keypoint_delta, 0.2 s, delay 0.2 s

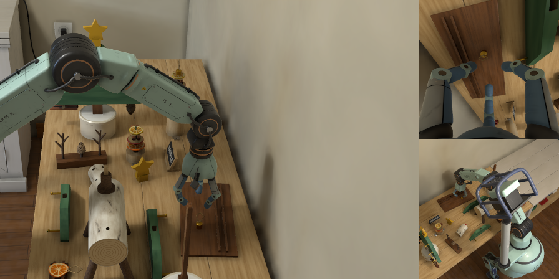R 52 1047 1242, 0 100 0, -79 0 61, 53, tips 0 -35 147, 30 17 146, -30 17 146. Base. Camera 1147, 5 57 82, 100 -8 0

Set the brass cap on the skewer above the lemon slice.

R510512483508499500497501501t500500500i501500500m500500500 B500500500
